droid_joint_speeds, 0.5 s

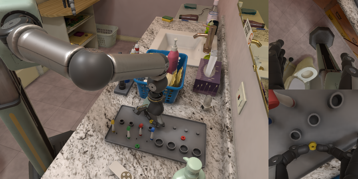R joints 106 68 -127 99 -67 5 17, 467 -446 8, -2 5 -100, -21 98 5, 13, tips 0 -17 129, 23 98 133, 0 13 130, -23 95 136. L joints 159 49 -107 140 -79 55 -91, 301 205 345, 0 0 -100, 0 -100 0, 126, tips 0 76 145, 23 -74 147, 0 -74 147, -23 -74 147. Torso joints 763. Base. Camera 161 -924 670, 32 70 -64, 91 -42 0

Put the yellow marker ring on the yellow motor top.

[0.15, 0.05, 0.08, 0.07, -0.21, 0.05, 0.01, 1.00, 0.000, 0.004, -0.002, 0.000, -0.005, 0.002, 0.000, 0.000, 0.000, 0.000, -0.012, 0.008, 0.00, 0.00, 0.00, 0.00, 0.00, 0.00, 0.00, 0.00, 0.000, 0.000, 0.000, 0.000, 0.000, 0.000, 0.000, 0.000, 0.000, 0.000, 0.000, 0.000, 0.000, 0.000, 0.000, 0.000]
